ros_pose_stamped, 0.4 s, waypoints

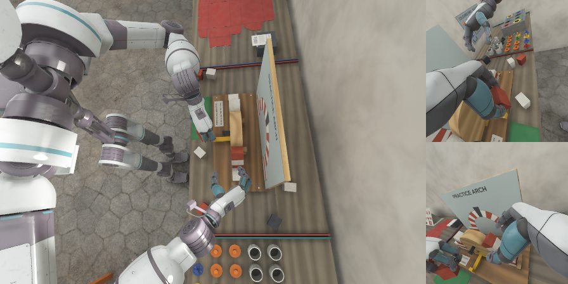R 532 -228 287, -9 77 -63, 99 12 0, 74, tips 21 10 154, 30 104 155, 5 105 155. L 422 -27 217, -9 -4 -100, -52 85 1, 49, tips 22 -21 153, 30 -90 155, 6 -91 155. Base. Camera 557 -330 1024, -10 30 -95, 99 -2 -11
right_pose: {position: {x: 0.5317, y: -0.2275, z: 0.2875}, orientation: {x: -0.598, y: -0.676, z: -0.286, w: 0.322}}
right_gripper: {position: 0.0739}
right_thumb: {thumb_x: 0.0212, thumb_y: 0.0104, thumb_z: 0.1536}
right_index: {index_x: 0.0302, index_y: 0.1044, index_z: 0.1546}
right_middle: {middle_x: 0.0054, middle_y: 0.1051, middle_z: 0.1547}
left_pose: {position: {x: 0.4218, y: -0.0265, z: 0.2175}, orientation: {x: 0.272, y: -0.961, z: 0.008, w: 0.046}}
left_gripper: {position: 0.0486}
left_thumb: {thumb_x: 0.0217, thumb_y: -0.0213, thumb_z: 0.1533}
left_index: {index_x: 0.0302, index_y: -0.0901, index_z: 0.1546}
left_middle: {middle_x: 0.0058, middle_y: -0.0905, middle_z: 0.1547}
base: {forward: 0.0000, left: 0.0000, turn_left: 0.000}

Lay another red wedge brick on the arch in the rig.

right_pose: {position: {x: 0.5170, y: -0.2969, z: 0.2826}, orientation: {x: -0.711, y: -0.655, z: -0.185, w: 0.175}}
right_gripper: {position: 0.0744}
right_thumb: {thumb_x: 0.0213, thumb_y: 0.0098, thumb_z: 0.1536}
right_index: {index_x: 0.0301, index_y: 0.1046, index_z: 0.1546}
right_middle: {middle_x: 0.0054, middle_y: 0.1053, middle_z: 0.1547}
left_pose: {position: {x: 0.4658, y: 0.0552, z: 0.2580}, orientation: {x: 0.434, y: -0.883, z: 0.082, w: 0.158}}
left_gripper: {position: 0.0339}
left_thumb: {thumb_x: 0.0230, thumb_y: -0.0413, thumb_z: 0.1505}
left_index: {index_x: 0.0299, index_y: -0.0784, index_z: 0.1525}
left_middle: {middle_x: 0.0064, middle_y: -0.0834, middle_z: 0.1529}
base: {forward: 0.0002, left: 0.0001, turn_left: 0.000}
